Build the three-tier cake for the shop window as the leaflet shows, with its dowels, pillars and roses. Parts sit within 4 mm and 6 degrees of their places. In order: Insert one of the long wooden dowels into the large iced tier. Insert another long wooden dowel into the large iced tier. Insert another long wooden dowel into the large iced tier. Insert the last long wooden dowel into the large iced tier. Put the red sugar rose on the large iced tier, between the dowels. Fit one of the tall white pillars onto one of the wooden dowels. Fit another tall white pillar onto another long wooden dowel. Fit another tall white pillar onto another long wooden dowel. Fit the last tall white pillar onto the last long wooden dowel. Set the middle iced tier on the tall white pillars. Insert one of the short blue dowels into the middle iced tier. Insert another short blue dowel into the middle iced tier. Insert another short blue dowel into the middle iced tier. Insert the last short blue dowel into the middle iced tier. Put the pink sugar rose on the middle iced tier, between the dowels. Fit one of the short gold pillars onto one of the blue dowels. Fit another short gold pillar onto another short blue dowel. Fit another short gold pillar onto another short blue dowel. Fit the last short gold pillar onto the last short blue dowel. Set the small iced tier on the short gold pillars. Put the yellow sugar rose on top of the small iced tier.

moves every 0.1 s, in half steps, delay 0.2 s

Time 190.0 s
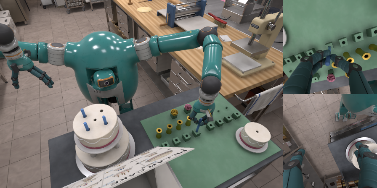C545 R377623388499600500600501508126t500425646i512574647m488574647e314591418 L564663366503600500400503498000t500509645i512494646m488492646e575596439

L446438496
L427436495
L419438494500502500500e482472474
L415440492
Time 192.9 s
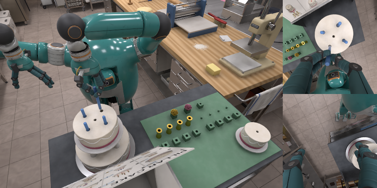C545 R377623388499600500600501508126t500425646i512574647m488574647e314591418 L454605358503600500400503506000t500509645i512494646m488492646e513565398

L501506498505500498500
L498512499
L498514499
L500516500
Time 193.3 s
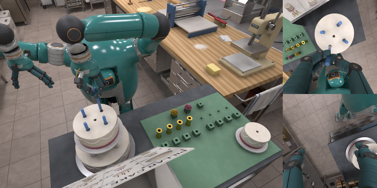C545 R377623388499600500600501508126t500425646i512574647m488574647e314591418 L454606358504600502400504506000t500509645i512494646m488492646e512566398

L502520501
L502532501
L500544500
L501550498
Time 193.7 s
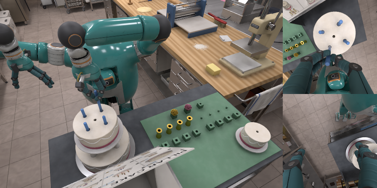C545 R377623388499600500600501508126t500425646i512574647m488574647e314591418 L454611358504600502400504506000t500509645i512494646m488492646e514567397

L500548500e509510495
L500548500
L500546500
L500536500
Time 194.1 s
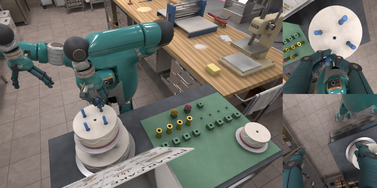C545 R377623388499600500600501508126t500425646i512574647m488574647e314590418 L454622358504600502400504506000t500509645i512494646m488492646e516570395

L500518500
L500508500
L500502500
hold
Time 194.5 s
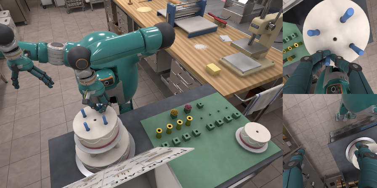C545 R377623387499600500600501508126t500425646i512574647m488574647e314590418 L454627358504600502400504506000t500509645i512494646m488492646e517572394

hold
Lt500498500i500501500m500501500
Lt500505501i500494501m500494501
Lt500518501i500481501m500482501
Lt500525500i500478500m500479500
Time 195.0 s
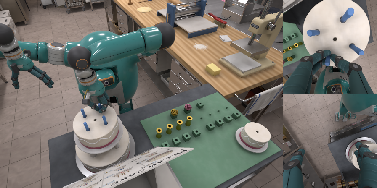C545 R377623388499600500600501508126t500425646i512574647m488574647e314590418 L454627358504600502400504506001t500510645i512493647m488491646e517572394

Lt500521500i500477500m500479500
hold
hold
hold
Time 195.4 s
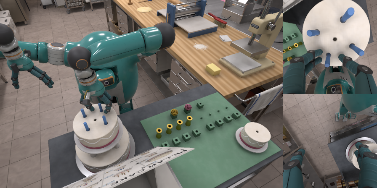C545 R377623387499600500600501508126t500425646i512574647m488574647e314590418 L454627358504600502400504506046t500533646i512470647m488469647e517572394

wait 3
L500498500
L500496500
L500488500
L500478500
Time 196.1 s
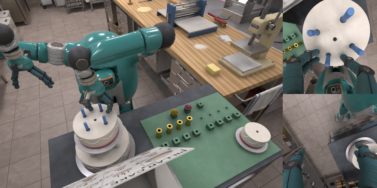C545 R377623388499600500600501508126t500425646i512574647m488574647e314590418 L454627358504600502400504506053t500536646i512465647m488465647e517572394

L500464500
L503452499
L515446500
L532452502
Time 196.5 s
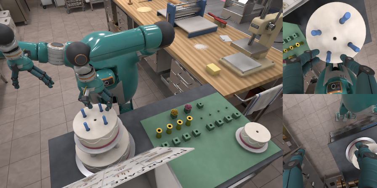C545 R377623388499600500600501508126t500425646i512574647m488574647e314590418 L454621358504600502400504506053t500536646i512465647m488465647e516570395

L561468505
L586488511e566494528
L599510516
L598528518
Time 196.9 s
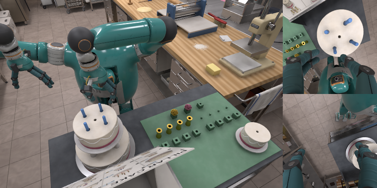C545 R377623388499600500600500508126t500425646i512574647m488574647e314590418 L462612358504600502400504506053t500536646i512465647m488465647e521568398

L595540521
L592546524502500501500
L591548525e578528546
L591548530499500502500e574528553
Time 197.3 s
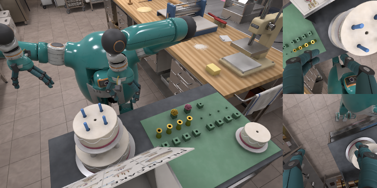C545 R377623388499600500600500508126t500425646i512574647m488574647e314591418 L486619363503600501400503506053t500536646i512465647m488465647e545573408

L588550533e573530561
L587550535
L586550538
L585552540
